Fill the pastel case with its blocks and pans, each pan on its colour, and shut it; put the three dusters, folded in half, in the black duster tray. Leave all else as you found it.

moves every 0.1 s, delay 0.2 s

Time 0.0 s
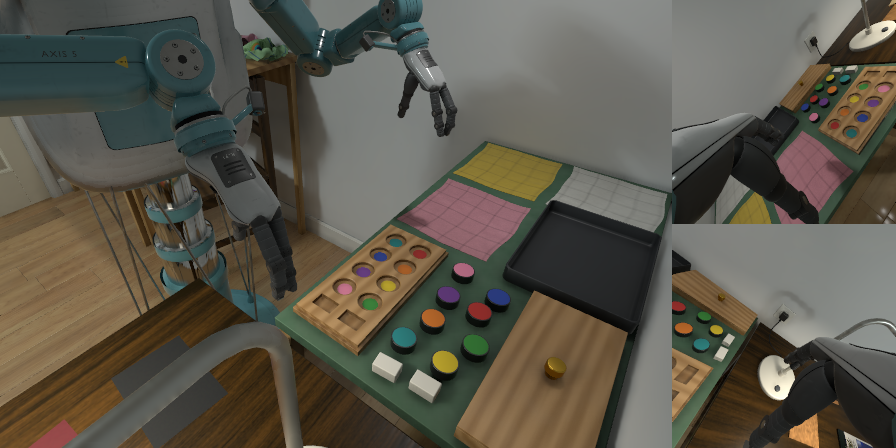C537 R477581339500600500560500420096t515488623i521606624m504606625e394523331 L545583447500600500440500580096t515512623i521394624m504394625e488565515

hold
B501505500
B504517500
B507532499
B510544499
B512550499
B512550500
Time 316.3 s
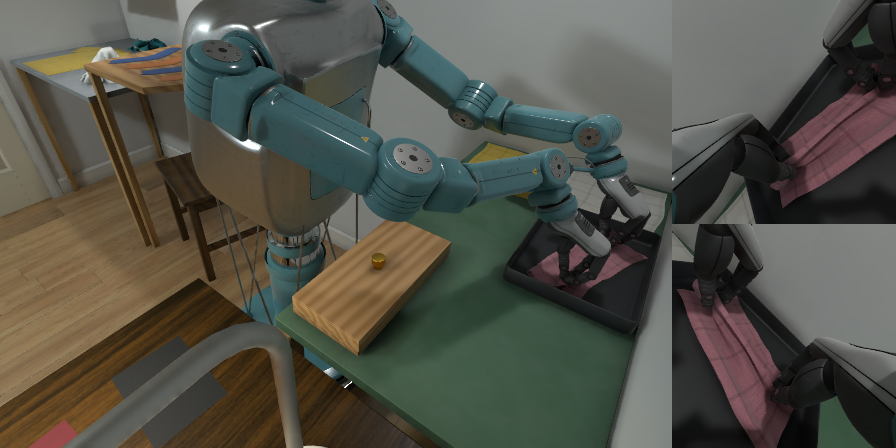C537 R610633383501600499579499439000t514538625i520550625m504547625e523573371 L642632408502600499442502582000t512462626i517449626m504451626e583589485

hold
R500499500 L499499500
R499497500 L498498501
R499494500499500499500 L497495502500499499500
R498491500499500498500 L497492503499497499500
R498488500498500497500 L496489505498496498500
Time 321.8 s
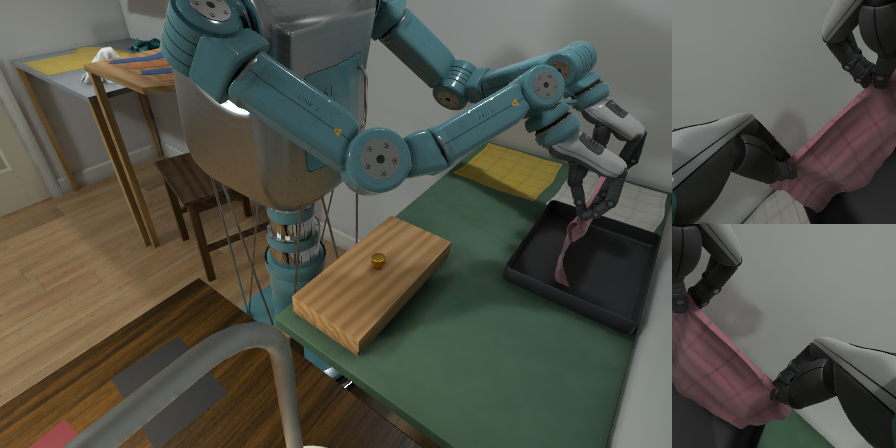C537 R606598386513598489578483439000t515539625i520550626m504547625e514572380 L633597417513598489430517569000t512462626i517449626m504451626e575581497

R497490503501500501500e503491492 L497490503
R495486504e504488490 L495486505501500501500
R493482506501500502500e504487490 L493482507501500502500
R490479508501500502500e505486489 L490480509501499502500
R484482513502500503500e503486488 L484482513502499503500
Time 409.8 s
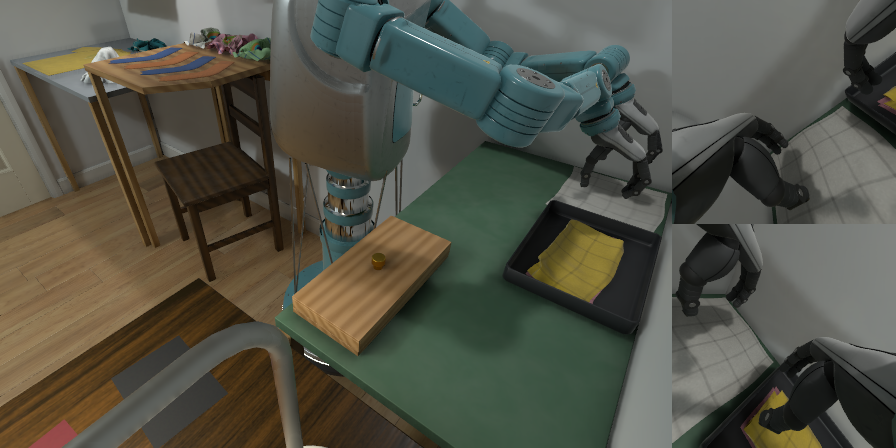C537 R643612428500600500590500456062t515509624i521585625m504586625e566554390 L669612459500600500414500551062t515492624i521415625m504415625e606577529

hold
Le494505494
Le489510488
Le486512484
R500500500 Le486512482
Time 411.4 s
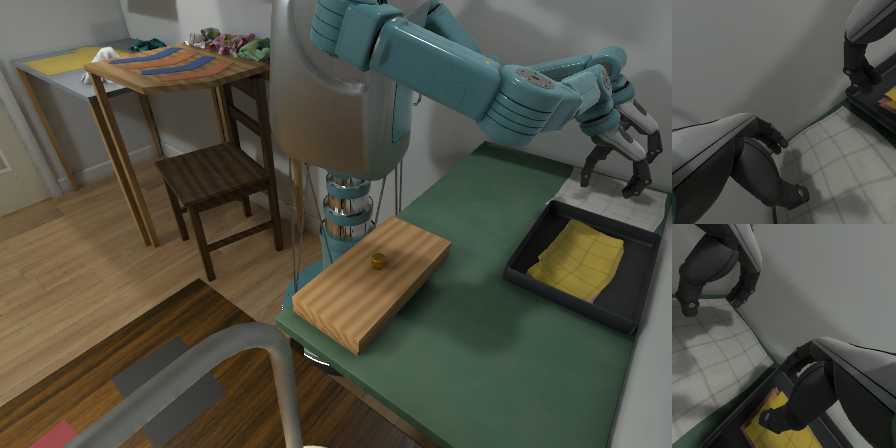C537 R643612428500600500590500456063t515508624i521586625m504586625e566554390 L670612459500600500414500551063t515492624i521414625m504414625e598583519

R510507508 L511506508e508494510
R512508510 L513507510500499500500e509493510
R514508510 L515508511500499500500e508494508
R514508510500499499500 L514509511e506495504
R513509510 L513509510500499500500
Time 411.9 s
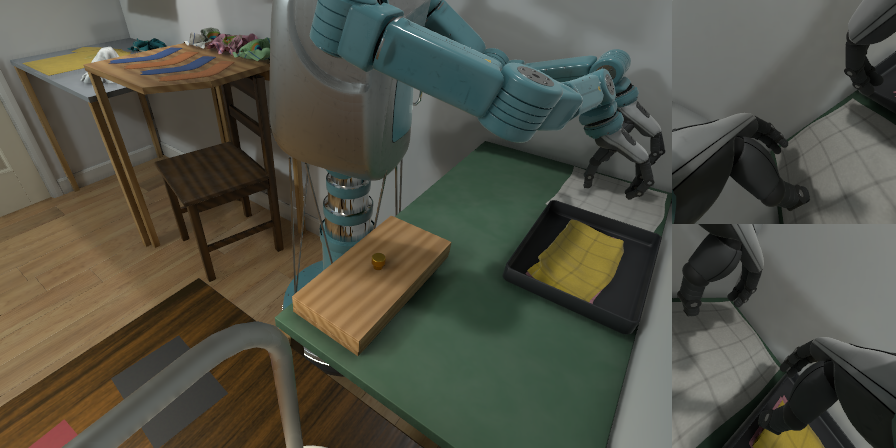C537 R649615433500600500590500457064t515508624i521586625m504586625e570555398 L676616463500600501413500550064t515492624i521414625m504414625e603580524

R512510509501499500500 L512509509
R509513507 L509512507
R506515504 L507515505
R503517502 L503517502
R501519501 L501518500
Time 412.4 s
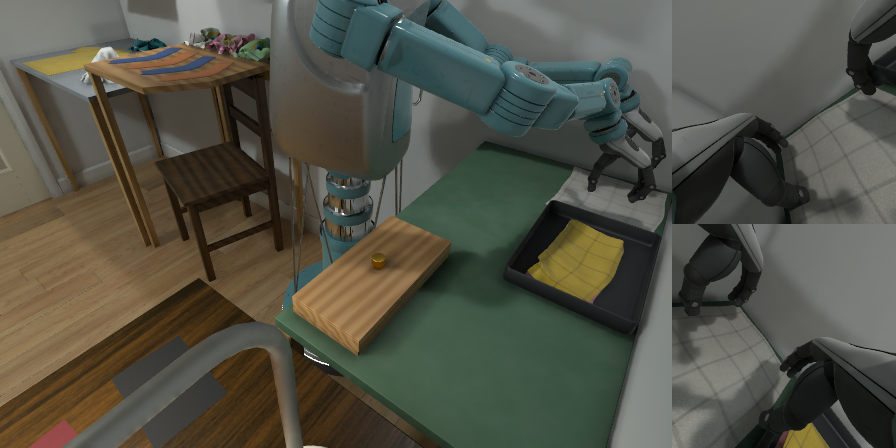C537 R655622437499600501591501458064t515508624i521586625m504586625e572558407 L682622468500600501413499549064t515492624i521414625m504414625e604578524

R500519500 L500519500
R500519500 L500519500
R500516500 L500517500
R500513500 L500514500
R500509500 L500509500
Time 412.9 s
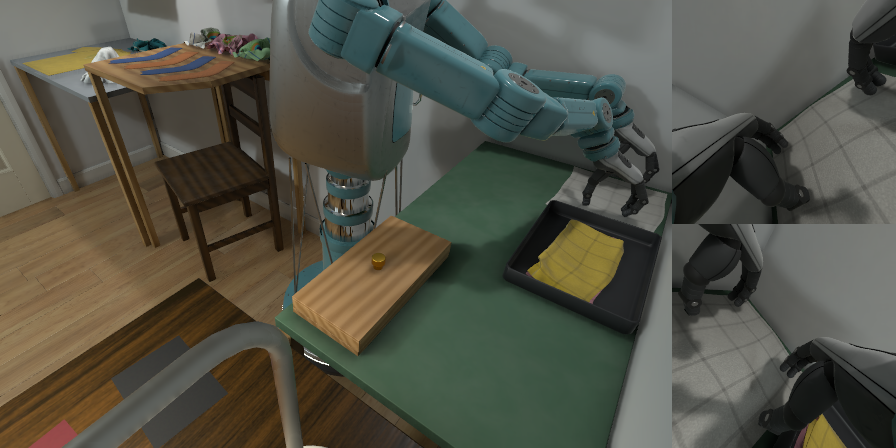C537 R655631437500600501591501458064t515508624i521586625m504586625e571563412 L682631468500600501413500549064t515492624i521414625m504414625e603579522

R500506500 L500505500
L500502500
hold
hold
hold
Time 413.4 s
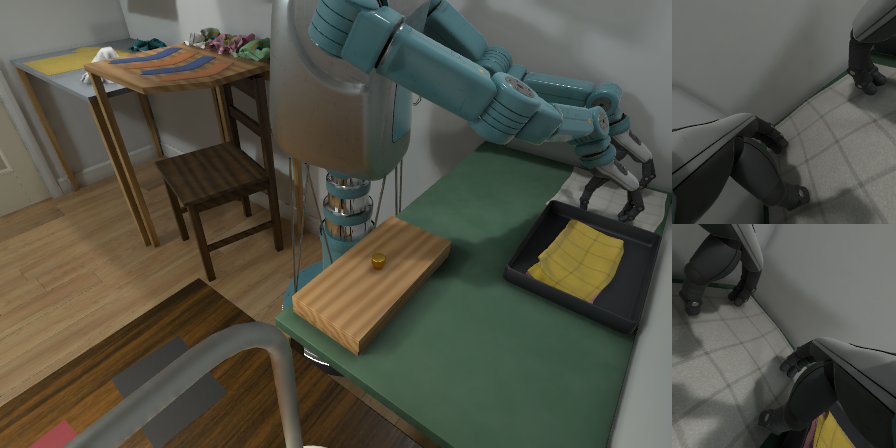C537 R655634437500600501591501458064t515508624i521586625m504586625e571564413 L682634468500600501413500549064t515492624i521414625m504414625e603579522

hold
R501501500 L500501500
R501503500 L500503500
R501504501 L501504501
R501504501 L502504501
R501504500 L501504500
L500504501500499500500
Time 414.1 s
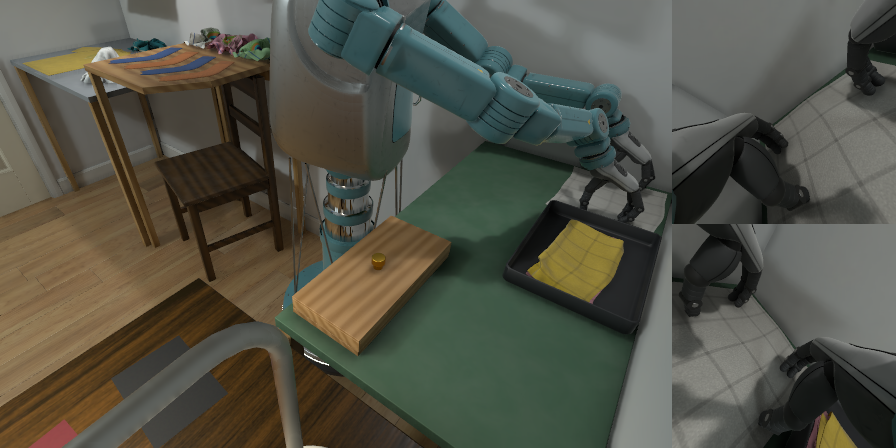C537 R655635437500600501591500458064t515508624i521586625m504586625e571564415 L682635468500600500413500549063t515492624i521414625m504415625e603578521

R500503500
R500503500500500500500m500501501 L500503501m500498500
hold
hold
Rm500501501 Lm499497501
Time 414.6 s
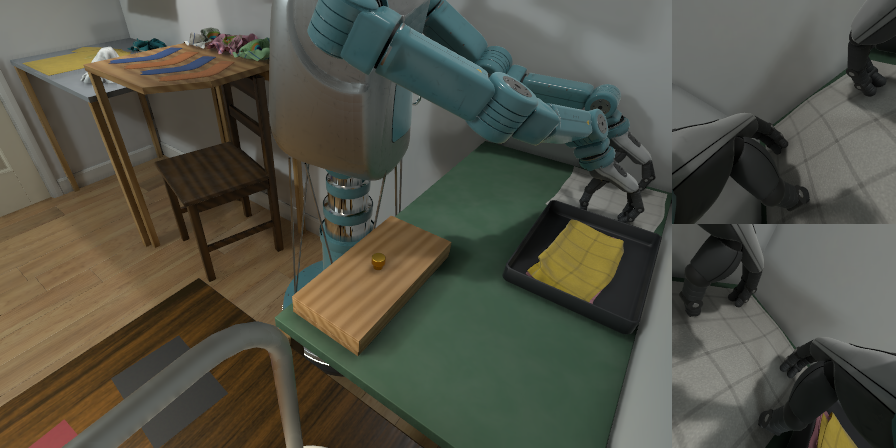C537 R656636437501600500591500458064t515507624i521586625m504586625e571564415 L682635468501600500412501548063t515492624i521414625m504415625e603579521

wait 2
R500502500t500506500i500494500m500495500 Lt500494500i500505500m500504500
Lm500505500
Li500505500
Rt500505500i500495500m500495500 Lt500495500i500505500m500505500
Rt500505500i500495500 Lt500495500i500505500m500505500
Ri500495500m500495500 Li500505500
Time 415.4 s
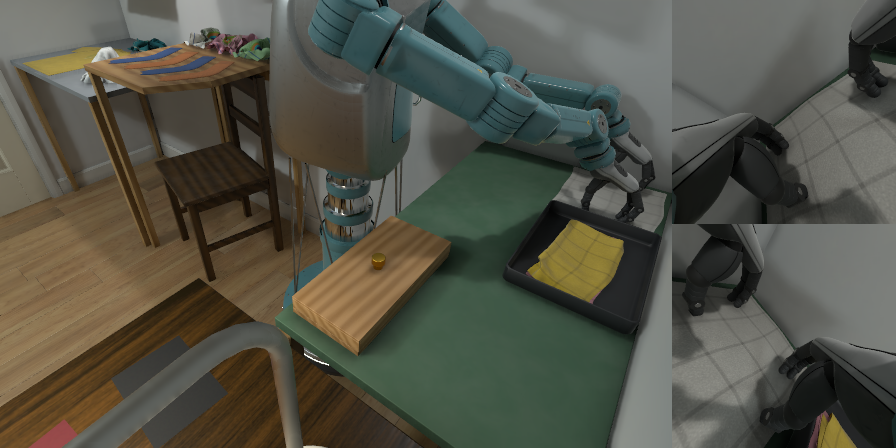C537 R656635437501600500591500458056t515511624i521580625m504583625e571564415 L683635468501600500412501548055t515488624i521418625m504418625e603578521

Rt500505500i500495500m500495500 Lt500496500i500505500m500505500
Ri500495500 Lt500496500i500505500m500505500
Rt500505500i500495500m500495500 Lt500496500i500505500m500505500
Ri500495500m500495500 Lt500496500i500505500m500505500
Rt500505500i500495500m500495500 Lt500496500i500505500m500505500
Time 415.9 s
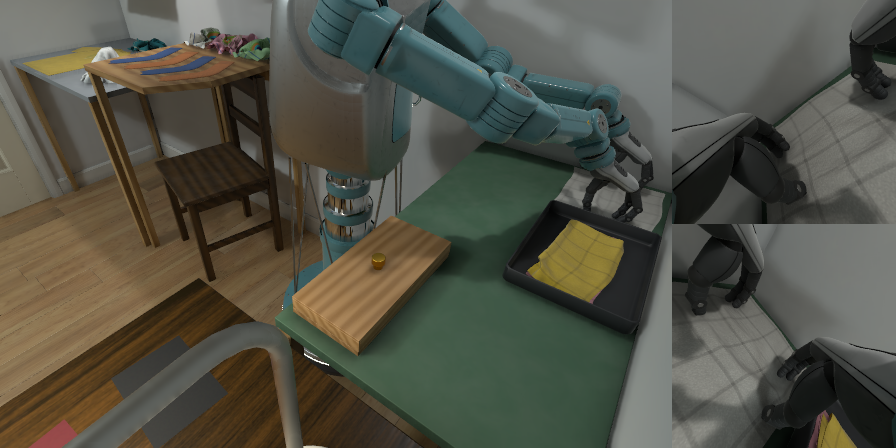C537 R656635437501600501591500458046t515515624i521572625m504580625e571564415 L683635468501600500412501548047t515484624i521421626m504424625e603578521

Ri500495500m500495500 Lt500496500i500506500m500505500
Rt500505500i500495500m500495500 Lt500496500m500505500
Rt500505500i500495500m500495500 Lt500495500i500501500m500505500
Rt500505500i500495500m500499500 Lm500505500
Rt500505500i500495500 Lt500495500m500505500
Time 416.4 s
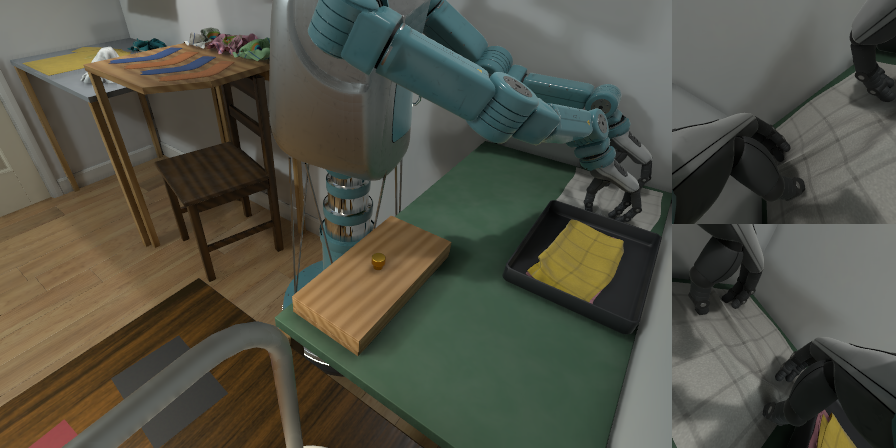C537 R656635437501600501591500458037t515519625i521564625m504578626e571564415 L683635468501600500412501548039t515481625i521423626m504431625e603578521

Rt500506500i500495500 Lt500495500m500505500
Rt501506500i500495500 Lt500494500m500505500
Rt501507500i500495500 Lt500494500m500505500
Rt501503500i500494500 Lt500498500m500505500
R500502499t501502499i500494500 L501503500t500498499m500505500
